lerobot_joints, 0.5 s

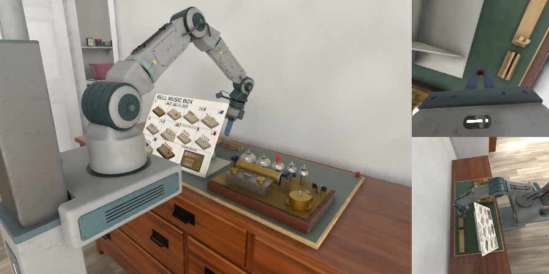R joints -9 52 -14 82 31 58 45, 635 58 126, -11 26 -96, 91 41 1, 14. Torso joints 611. Base. Camera -273 -589 462, 72 62 -31, 65 -76 0
{"j1.pos": -9.1, "j2.pos": 51.6, "j3.pos": -14.5, "j4.pos": 82.2, "j5.pos": 31.3, "j6.pos": 58.4, "j7.pos": 45.5, "grip.pos": 12, "t1.pos": 611.4, "forward.pos": 0.0, "left.pos": 0.0, "turn_left.pos": 0.0}

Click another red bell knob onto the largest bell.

{"j1.pos": 0.9, "j2.pos": 44.9, "j3.pos": -16.4, "j4.pos": 90.2, "j5.pos": 28.4, "j6.pos": 60.0, "j7.pos": 34.4, "grip.pos": 0, "t1.pos": 611.4, "forward.pos": -0.1, "left.pos": 0.0, "turn_left.pos": 0.0}
